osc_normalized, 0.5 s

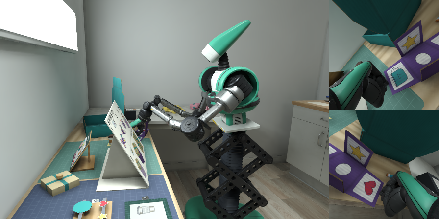R 518 -289 13, -6 1 -100, 98 -18 -6, 0, tips 21 44 80, 18 45 124, 6 44 74, -10 40 66, -22 38 59. L 562 -23 15, -6 2 -100, -98 18 7, 0, tips 21 -44 80, 17 -48 124, 6 -44 74, -10 -40 66, -22 -38 60. Base. Camera 470 1225 454, -6 -98 -20, -100 6 2

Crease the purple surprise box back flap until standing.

[-0.001, -0.003, 0.000, 0.000, 0.000, 0.000, 1.00, 0.000, 0.000, 0.000, -0.001, 0.007, 0.004, 0.000, 0.000, 0.000, 0.000, 0.000, 0.000, 0.000, 0.000, 0.000, -0.011, -0.050, 0.188, -0.099, 0.023, 0.005, 1.00, 0.000, 0.000, 0.000, -0.001, -0.007, 0.001, 0.000, 0.000, 0.000, 0.000, 0.000, 0.000, 0.000, 0.000, 0.000, 0.000, 0.000, 0.000]
